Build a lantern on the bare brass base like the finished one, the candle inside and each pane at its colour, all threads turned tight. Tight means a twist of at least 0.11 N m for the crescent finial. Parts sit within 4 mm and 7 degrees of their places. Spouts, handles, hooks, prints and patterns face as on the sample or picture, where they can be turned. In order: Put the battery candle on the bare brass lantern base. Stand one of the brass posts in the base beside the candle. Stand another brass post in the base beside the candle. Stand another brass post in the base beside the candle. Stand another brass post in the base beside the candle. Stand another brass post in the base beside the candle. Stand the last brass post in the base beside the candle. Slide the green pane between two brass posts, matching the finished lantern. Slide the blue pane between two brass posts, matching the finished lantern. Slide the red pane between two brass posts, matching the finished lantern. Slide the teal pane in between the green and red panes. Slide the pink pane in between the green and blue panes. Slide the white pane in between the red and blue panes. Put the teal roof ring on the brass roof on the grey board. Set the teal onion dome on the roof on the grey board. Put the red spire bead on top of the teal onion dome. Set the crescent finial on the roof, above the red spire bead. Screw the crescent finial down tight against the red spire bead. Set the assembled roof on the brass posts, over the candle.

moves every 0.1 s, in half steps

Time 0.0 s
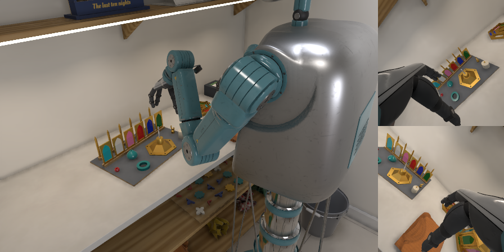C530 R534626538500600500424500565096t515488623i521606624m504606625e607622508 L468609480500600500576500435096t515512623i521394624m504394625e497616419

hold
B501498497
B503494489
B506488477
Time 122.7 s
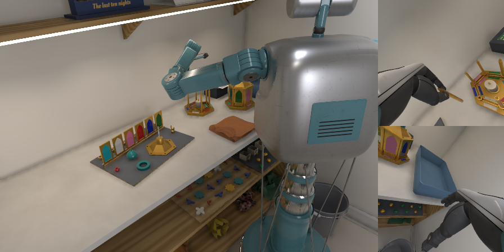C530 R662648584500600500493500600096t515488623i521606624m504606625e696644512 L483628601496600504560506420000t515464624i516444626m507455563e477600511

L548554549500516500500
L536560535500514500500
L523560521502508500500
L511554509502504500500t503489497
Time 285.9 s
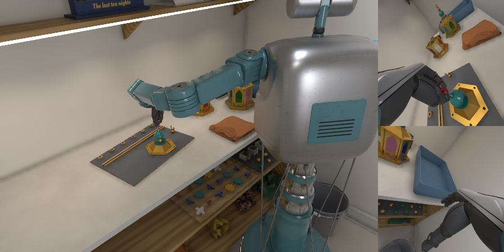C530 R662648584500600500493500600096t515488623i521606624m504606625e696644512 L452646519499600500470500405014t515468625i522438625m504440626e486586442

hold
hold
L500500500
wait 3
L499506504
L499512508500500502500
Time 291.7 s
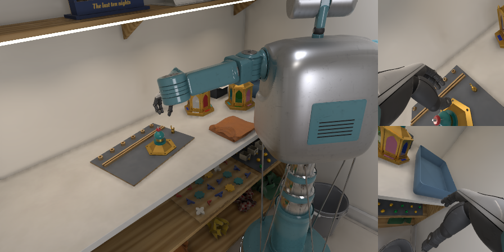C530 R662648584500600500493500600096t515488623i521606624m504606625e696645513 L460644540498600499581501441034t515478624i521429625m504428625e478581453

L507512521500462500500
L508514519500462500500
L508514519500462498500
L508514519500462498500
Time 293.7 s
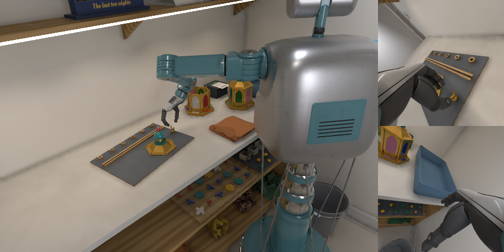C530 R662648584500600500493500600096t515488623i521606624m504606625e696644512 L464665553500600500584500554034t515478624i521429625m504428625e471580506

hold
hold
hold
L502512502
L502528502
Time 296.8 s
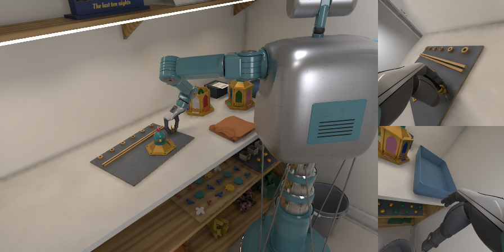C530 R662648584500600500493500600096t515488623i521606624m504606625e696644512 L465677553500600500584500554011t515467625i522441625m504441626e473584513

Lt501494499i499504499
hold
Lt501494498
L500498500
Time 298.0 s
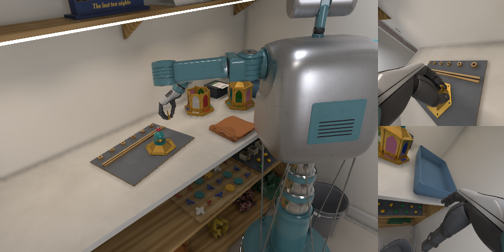C530 R662648584500600500493500600096t515488623i521606624m504606625e696644512 L462653546501600500594499533010t515467624i521442625m504441625e469579488

L471432432500536500500m500503499
L468444423500534500500
L466460421500534500500e543512371
L468478423500532500500
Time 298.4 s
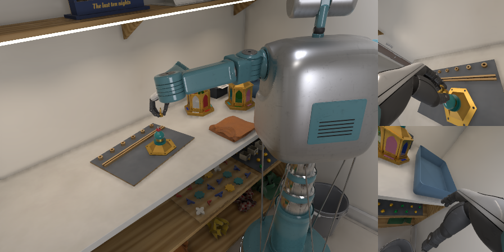C530 R662648584500600500493500600096t515488623i521606624m504606625e696644512 L454640528501600501600499504010t515467624i521442625m504441625e475581459

L477506443500526500500
L487528464498518500500
L494532485
L497526496500502500500
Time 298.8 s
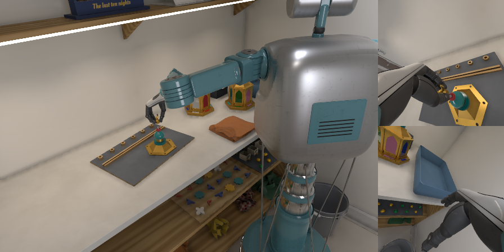C530 R662648584500600500493500600096t515488623i521606624m504606625e696644512 L452644521501600500600499493010t515467624i521442625m504441625e482581448

L500516500
L500504500
hold
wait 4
L500504500500498500500
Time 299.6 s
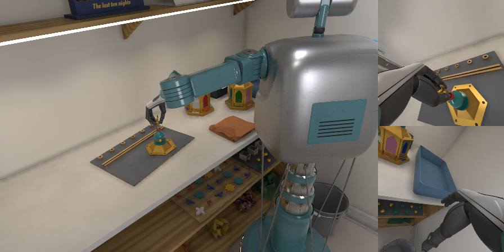C530 R662648584500600500493500600096t515488623i521606624m504606625e696644512 L452646521501600500600499493010t515467624i521442625m504441625e481581448

L498508498500494500500
L498508498500492500500
L498508498500492500500
L500508498
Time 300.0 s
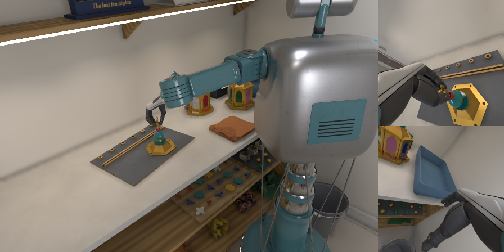C530 R662648584500600500493500600096t515488623i521606624m504606625e696644512 L451648521501600500600499498010t515467624i521442625m504441625e481581449

L500510500
L500510500
L500508500
hold
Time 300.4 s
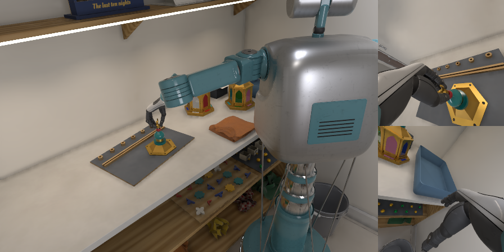C530 R662648584500600500493500600096t515488623i521606624m504606625e696644512 L452650521501600500600499499010t515467624i521442625m504441625e480581450

hold
hold
L500504500t502487496i500507498m500505498
L500506500500500502500t503482494i499511497m500506498e500506502
L500506500i499511496m500506497e500506502
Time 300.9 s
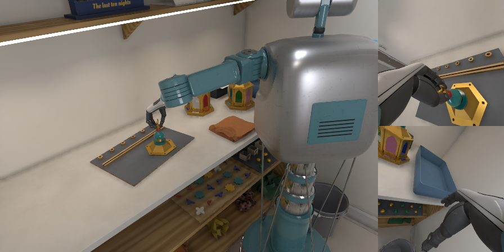C530 R662648584500600500493500600096t515488623i521606624m504606625e696644512 L452650521500600500600500499009t515466624i522442625m504442625e480582450

L500504500500508500500t503481493e505504495
L500504498500544498500m501506498
L502506498500584498500
L503506496500604500500
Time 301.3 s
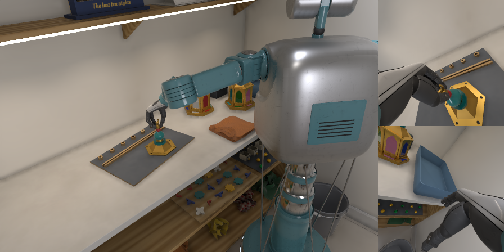C530 R662648584500600500493500600096t515488623i521606624m504606625e696645513 L452650521501600500595499468008t517466624i521443625m504442625e484579444

L503506496500606500500e522434475
L503504496500592500500t500483494i499511496m500506497
L500504498500572500500
L498504498500540500500
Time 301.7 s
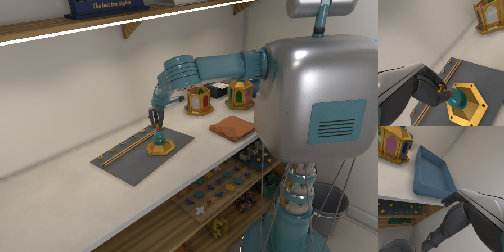C530 R662648584500600500493500600096t515488623i521606624m504606625e696644512 L452651521500600499554499416008t517465624i521442625m504442625e486562444

hold
hold
hold
Lt499491497i500506498m500503499
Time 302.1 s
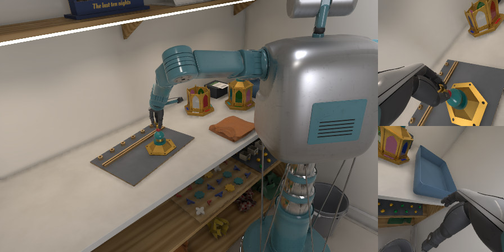C530 R662648584500600500493500600096t515488623i521606624m504606625e696644512 L452651521500600500549500413008t517465624i521442625m504443624e485560446

Lt499500500i500501500m500501500
L498502500t500501500i500499500m500499500
Lt500501500i500498500m500498500
Lt500501500i500498500m500497500
L500502498t500502500i500497500m500497500
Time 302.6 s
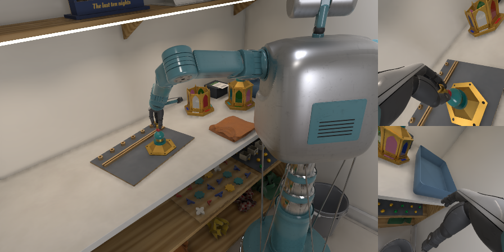C530 R662648584500600500493500600096t515488623i521606624m504606625e696644512 L452651521500600499549499413012t517468624i521440625m503441625e485559446

Lt499505500i500494500m500494500e503506496
hold
Lt499503500i500497500m501496501
Lt499501500
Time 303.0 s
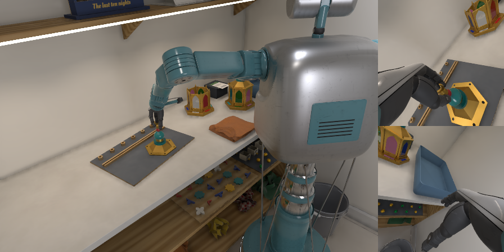C530 R662648584500600500493500600096t515488623i521606624m504606625e696644512 L452651520500600499549500413022t516472624i521434625m503435625e485560445

L502500500500486500500t499500500
L502502500500458500500e510552471
L498502502500438500500
L496500501500422500500
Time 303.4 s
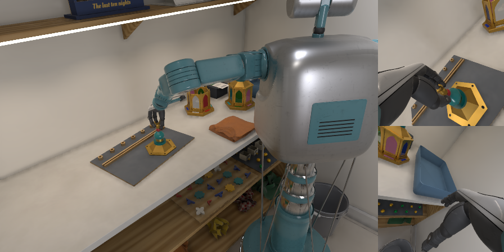C530 R662648584500600500493500600096t515488623i521606624m504606625e696644512 L452651520500600499570499429023t516473624i521434625m504434626e487569441

L498500502500406500500
L498498502500398502500e468556542
L498498502500396502500
L498500502498394500500
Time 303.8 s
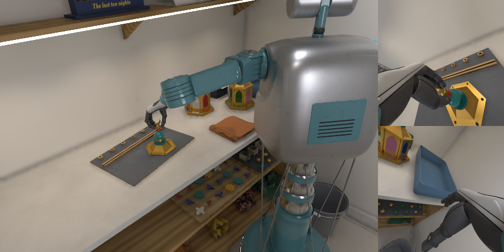C530 R662648584500600500493500600096t515488623i521606624m504606625e696644512 L452651521500600501600500494023t515473624i521434625m504434626e481581449

L498500500498394500500
L498500498498394500500
L498500498498394498500
L500500500498404498500
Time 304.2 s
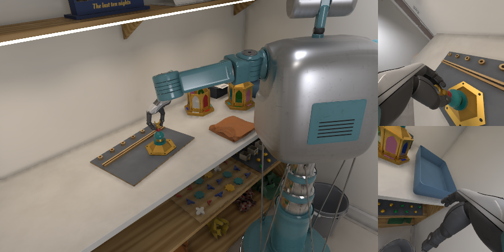C530 R662648584500600500493500600096t515488623i521606624m504606625e696644512 L451651521500600501581499559023t515473624i521434625m504434626e473583467

L500500500498422500500
L500502498498448500500
L500500498500476500500
L500500500500494500500
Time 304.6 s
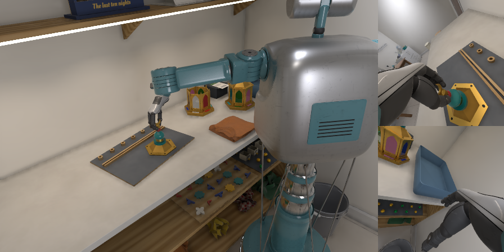C530 R662648584500600500493500600096t515488623i521606624m504606625e696644512 L451651521500600500542500591023t515473624i521434625m504434626e471582476

hold
hold
hold
L504500501
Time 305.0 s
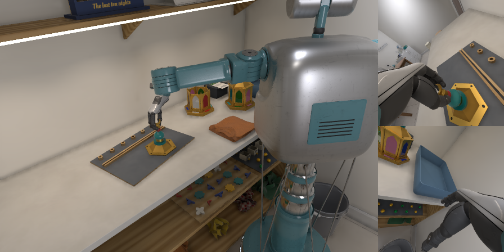C530 R662648584500600500493500600096t515488623i521606624m504606625e696644512 L451651521500600500542500591023t515473624i521434625m504434626e470582476

L506500501
hold
hold
L500502500
hold
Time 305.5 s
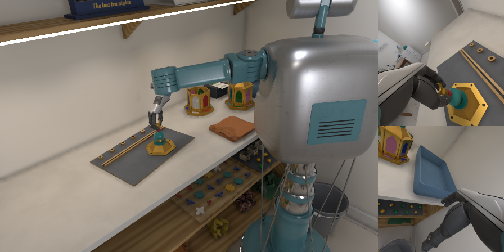C530 R662648584500600500493500600096t515488623i521606624m504606625e696644512 L452651521500600500542500591023t515473624i521434625m504434626e470582476

L500500500t500497500i500503500m500503500
Lt500495500i500505500m500505500
Li500505500m500506500
Lt500496500i500506500m500506500
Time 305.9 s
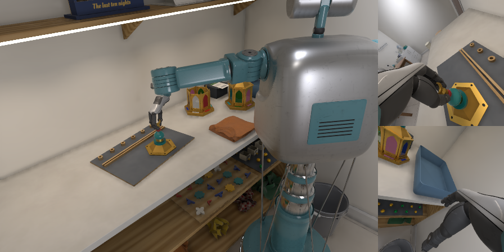C530 R662648584500600500493500600096t515488623i521606624m504606625e696644512 L452651521500600500542500591015t516469624i521438626m504438626e471582476

Lt500496500
Lt499500500i500502500m500501500
Lt500493498i499505498m500502499
Lt501487495i499509496m500504497
Lt502482494i499512495m500505497
hold
L500500500500506500500i499513495m500505498
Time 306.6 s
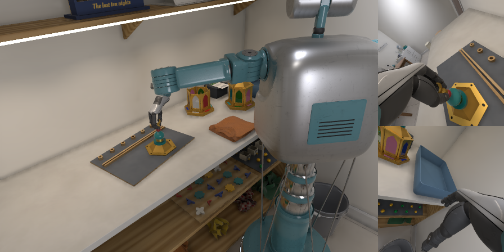C530 R662648584500600500493500600096t515488623i521606624m504606625e696644512 L451651521500600500542500591010t515466624i521441625m504442625e471582476

L502502500500544500500
L502502500500582498500
L502502500500600498500
L502502500500606500500e527496419
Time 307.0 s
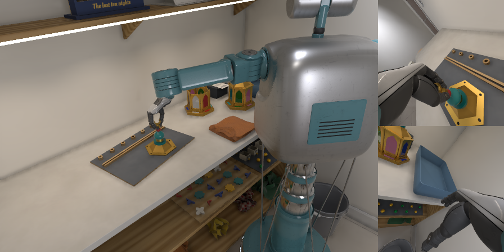C530 R662648584500600500493500600096t515488623i521606624m504606625e696644512 L452651521501600500581499559008t517465624i521441625m504443624e473581467

L502502500500606500500
L502502500500604500500
L502502500500604500500e545476415
L502502500500606500500t499485495
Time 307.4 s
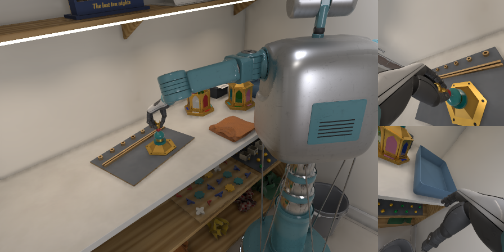C530 R662648584500600500493500600096t515488623i521606624m504606625e696644512 L452651521500600499599500485008t517465624i521441625m504443624e481577448

L502502498500606498500
L503502496500602498500
L500502498502588498500
L500502498502568500500e492428533
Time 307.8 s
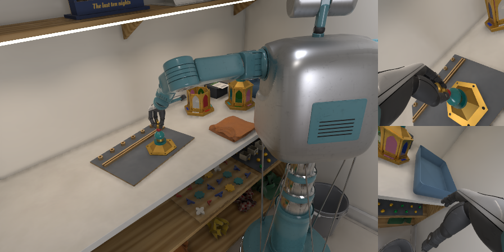C530 R662648584500600500493500600096t515488623i521606624m504606625e696644512 L453651521500600499563499422008t517465624i521441625m504443624e486563444

L498502500502536500500
hold
hold
L498500500500500500500
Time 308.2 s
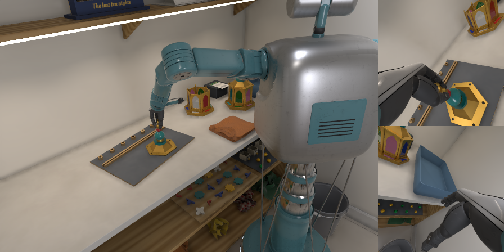C530 R662648584500600500493500600096t515488623i521606624m504606625e696644512 L453651520500600500549500413008t517465624i521441625m504443624e485558447

Lt498484494
hold
Lt498485495i500512496
Lt499493498i500506499m500502500
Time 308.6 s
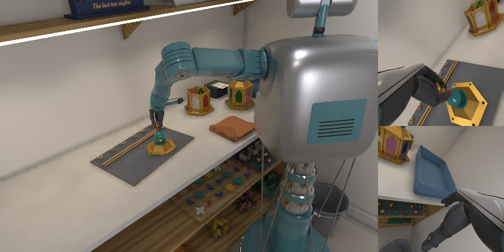C530 R662648584500600500493500600096t515488623i521606624m504606625e696644512 L452651520499600500549500413008t516465624i521441625m504443625e485558447

Lt501500500i499500500m500501500
Lt501501500i499499500m500499500
Lt500501500i499498500m500498500
Lt500502500i500498500m500497500
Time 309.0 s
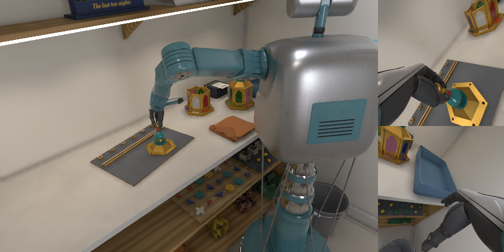C530 R662648584500600500493500600096t515488623i521606624m504606625e696644512 L452651520499600500549500413012t517467624i521439626m503442625e485558447

Lt500503500i500497500m500496500
Lt499505500i500495500m500494500
Lt499504500
Li500498500
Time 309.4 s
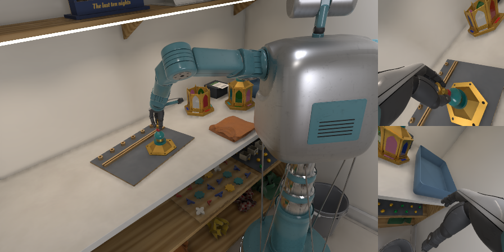C530 R662648584500600500493500600096t515488623i521606624m504606625e696644512 L452651520499600500549500413022t516472624i521434626m503435625e485558447

Lm501498500
L502500500498482498500
L502502500498452498500e513564461
L500500502500432500500
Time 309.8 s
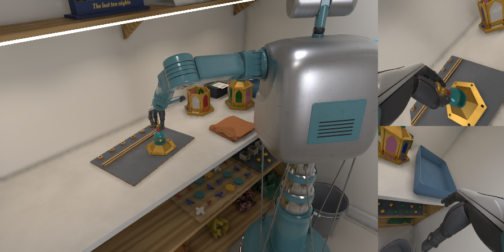C530 R662648584500600500493500600096t515488623i521606624m504606625e696644512 L453651520501600499563499422023t516472624i521434626m504434625e486564443

L497498504500418502500
L498498502500404502500
L498500502500396502500
L500500502500394500500e454540571
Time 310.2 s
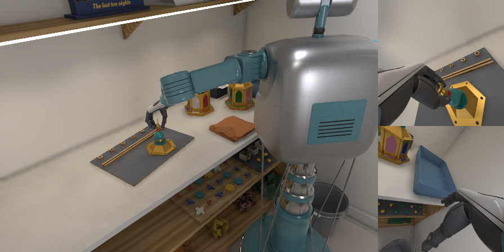C530 R662648584500600500493500600096t515488623i521606624m504606625e696644512 L452651521500600500599500489023t516472624i521434626m504434625e482577447

L500500500498394500500
L500500500498394500500
L500502498498394500500
L500500498498394500500
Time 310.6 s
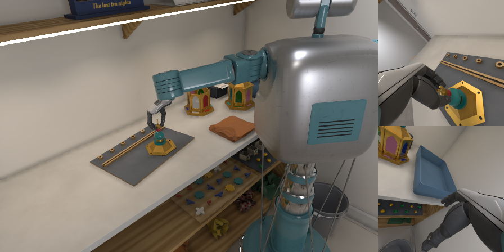C530 R662648584500600500493500600096t515488623i521606624m504606625e696644512 L452651521500600501584499555023t516472624i521434626m504434625e473582465

L500500498496406497500
L500500500498426498500
L500500500498454500500
L502500500500480500500
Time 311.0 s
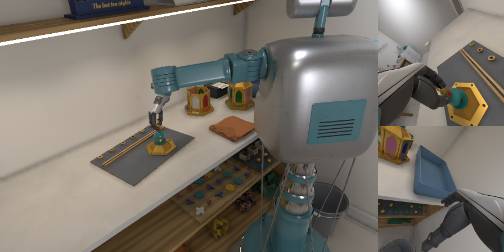C530 R662648584500600500493500600096t515488623i521606624m504606625e696644512 L452651521500600500541500591023t516472624i521434626m504434625e470581476

L502500500500496500500
L500500500
Lt500499500i500502500m500501500
Lt500495500i500506500m500505500
hold
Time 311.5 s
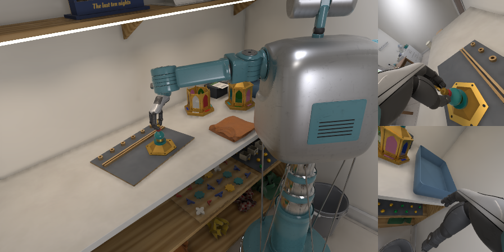C530 R662648584500600500493500600096t515488623i521606624m504606625e696644512 L452651521500600500540500591020t516471624i521436626m504435625e470581477

L500502500i500506500m500505500
Lt499496500i500501499m500505500
Lt499496500
Lt500498499i500505498m500500499
